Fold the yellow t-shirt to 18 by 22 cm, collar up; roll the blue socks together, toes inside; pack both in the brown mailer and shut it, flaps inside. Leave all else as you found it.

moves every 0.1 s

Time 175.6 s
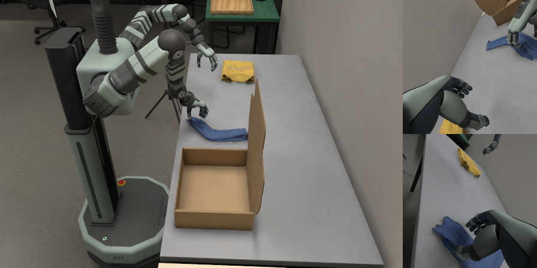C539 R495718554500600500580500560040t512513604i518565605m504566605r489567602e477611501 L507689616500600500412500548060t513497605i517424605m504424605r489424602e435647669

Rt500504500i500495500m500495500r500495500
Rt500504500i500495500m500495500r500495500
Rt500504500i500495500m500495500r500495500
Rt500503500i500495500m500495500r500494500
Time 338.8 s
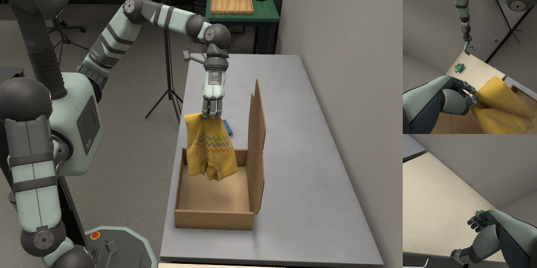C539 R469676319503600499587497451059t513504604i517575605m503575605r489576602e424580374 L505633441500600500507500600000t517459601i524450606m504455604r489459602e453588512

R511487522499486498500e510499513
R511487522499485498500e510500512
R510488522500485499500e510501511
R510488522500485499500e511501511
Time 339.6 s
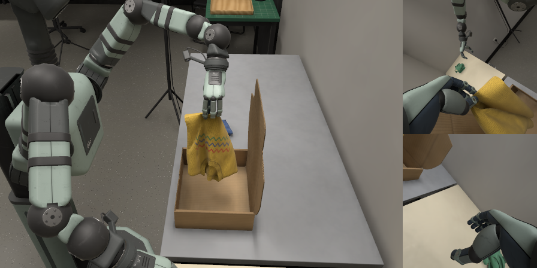C539 R479667337507600499599493493059t513504604i517575605m503576605r489576602e430579383 L505633441500600500507500600000t517459601i524450606m504455604r489459602e453588512

R510487524501484497500e503501503 L498499501500504500500
R511487524502484497500e508503503 L498500502500505500500
R511487523502484496500e504502499 L498501503500505500500
R510486523502484496500 L497501503500506500500
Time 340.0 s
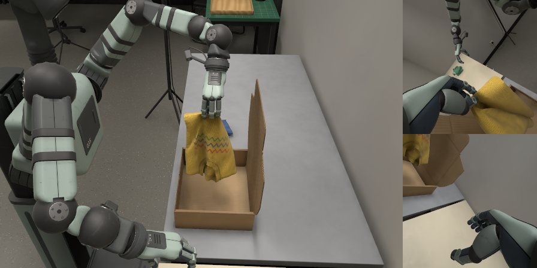C539 R485661348512599504597487520059t513504604i517575605m503576605r489576602e430579384 L505634441500600500513500599000t517459601i524450606m504455604r489459602e454589512

R509485523502484496500 L495501503500507500500
R509486524502483496500 L494501504500507500500
R509487523502483496500e495501490 L494501505500507500500
R509487523503484496500 L495502505500506500500
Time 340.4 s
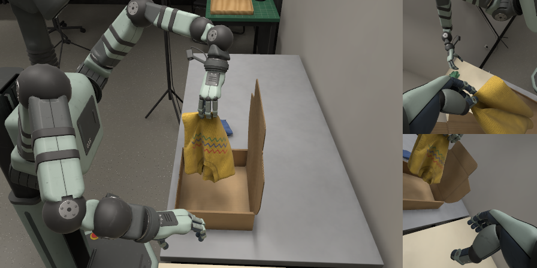C539 R489655358516598510588481543059t513504604i517575605m503576605r489576602e428579382 L503634442500600500524500597000t517459601i524450606m504455604r489459602e455590513

R509487524503484496500 L494502505500506500500
R509488524502484496500 L494502505500507500500
R509490524502483496500e500504487 L494502505500507500500
R509491524502483496500e498505483 L494502505500506500500
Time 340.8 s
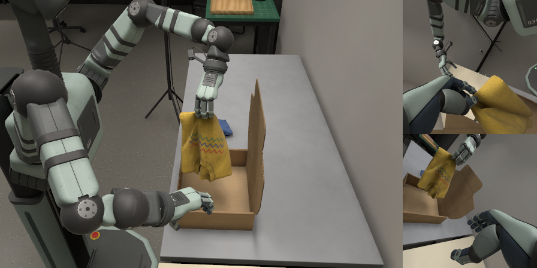C539 R494650369518597518574474563059t513504604i517575605m503576605r489576602e428580378 L501635444500600500533500594000t517459601i524450606m504455604r489459602e455590513

R509491523502484496500e498506482 L493502505500506500500
R509492523503484496500e501509481 L493502505500508500500
R509493524504484497500e504512479 L494502505499508500500
R510494524504484498500e507514478 L495502505499508500500
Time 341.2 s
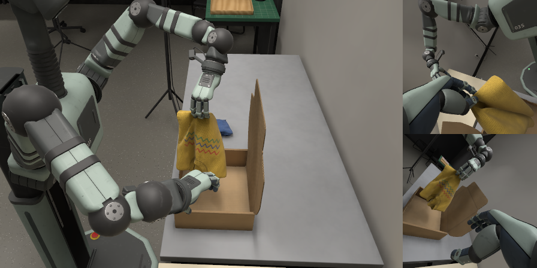C539 R499646379518595527555468577059t513504604i517575605m503576605r489576602e427583370 L499637446500600500543500590000t517459601i524450606m504455604r489459602e456591514

R510495523504484498500e510517478 L494502505500509500500
R509495522504484498500e513520480 L493501505500509500500
R509495522504485499500e517522483 L493501505500509500500
R509495523504485499500e519523485 L493501505500508500500
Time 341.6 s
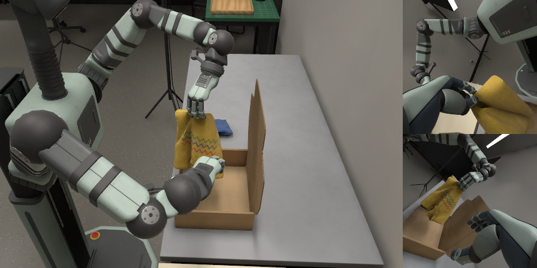C539 R503644389512593536534462586059t513504604i517575605m503576605r489576602e432591362 L497638447500600500555500584000t517459601i524450606m504455604r489459602e457592515

R508496524504485499500e520525486 L493502505500508500500
R507496524504485499500e520528488 L493502505500508500500
R507497524503486498500e522528490 L494501505500508500500
R507497525503486498500 L494501505500508500500
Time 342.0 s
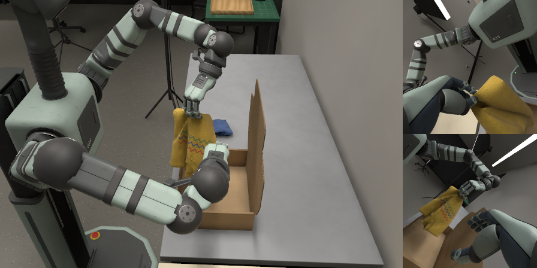C539 R507643399505590543514457589059t513504604i517575605m503576605r489576602e440602357 L494639449500600500565500576000t517459601i524450606m504455604r489459602e458592515

R506498526504486499500 L494501504500508500500
R505499528503487499500e524528502 L495502504500507500500
R504499529503488499500 L496502503500506500500
R502499531502489499500 L495501503500506500500
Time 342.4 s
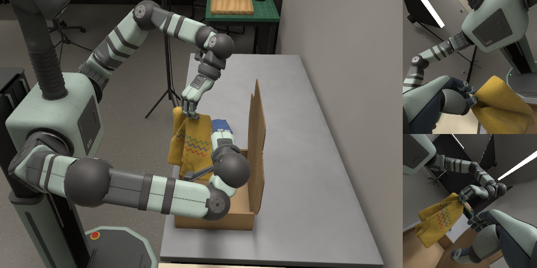C539 R510642410497588547495453588059t513504604i517575605m503576605r489576602e450613358 L493640450500600500572500569000t517459601i524450606m504455604r489459602e458593514

R502501533502490500500 L495500503500506500500
R501501535502490500500 L496501503500505500500
R501501535501491500500 L496501503500505500500
R501501534501491500500 L496501502500505500500
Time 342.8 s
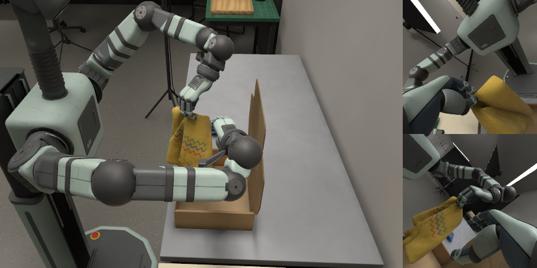C539 R511643422491587548484451586059t513504604i517575605m503576605r489576602e459619365 L492640451500600500577500564000t517459601i524450606m504455604r489459602e459594514

R500502532501492500500 L497501502500505500500
R499502520501495500500
hold
R498499500 L497499500
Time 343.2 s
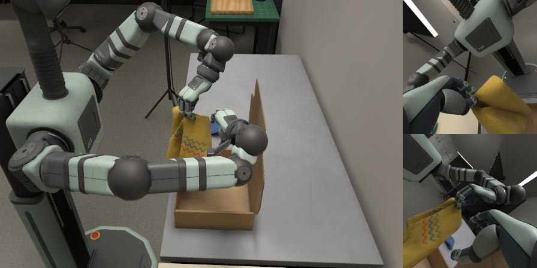C539 R512643433486587548476450583059t513504604i517575605m503576605r489576602e463623371 L491641451500600500581500559000t517459601i524450606m504455604r489459602e460594513

hold
hold
hold
hold
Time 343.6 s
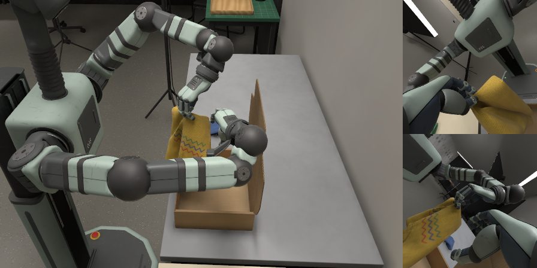C539 R512643432486587548476450583059t513504604i517575605m503576605r489576602e463623370 L491641451500600501581500559000t517459601i524450606m504455604r489459602e459594513

R498500502
hold
hold
hold
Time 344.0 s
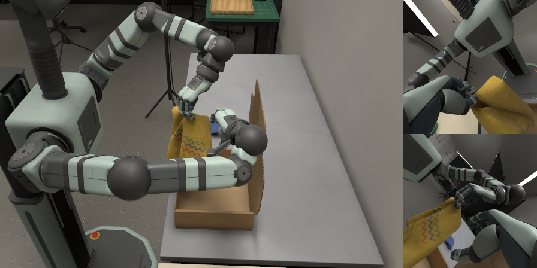C539 R512643433486587548476450583059t513504604i517575605m503576605r489576602e463623371 L491641451500600500580500559000t517459601i524450606m504455604r489459602e459594513

hold
hold
hold
hold
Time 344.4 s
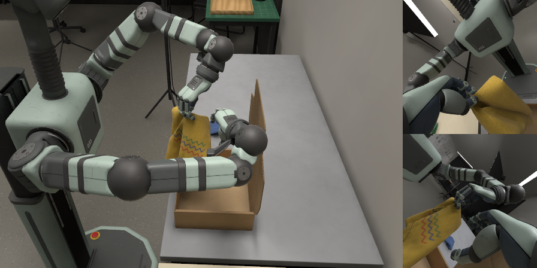C539 R512643433486587548476450583059t513504604i517575605m503576605r489576602e463623371 L491641451500600500580500559000t517459601i524450606m504455604r489459602e459594513

hold
hold
Re497498496
Re494494492
